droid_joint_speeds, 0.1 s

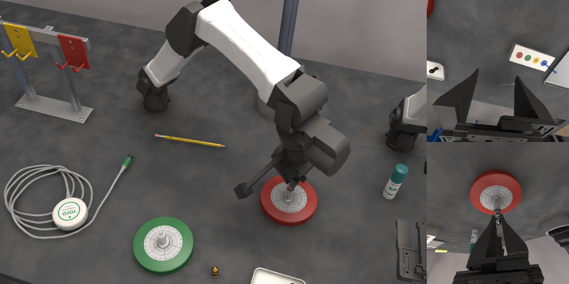R joints 55 35 68 77 69 -90, 285 61 75, -29 21 -93, -57 -82 0, 13. L joints 0 26 75 80 88 0, 397 294 111, -3 -3 -100, 0 100 -3, 75. Camera 814 34 827, -62 -15 -77, -22 97 -2

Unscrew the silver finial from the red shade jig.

[-0.01, 0.15, -0.25, 0.32, 0.02, -0.65, 0.86, 0.00, 0.00, 0.00, 0.00, 0.00, 0.00, 0.00]
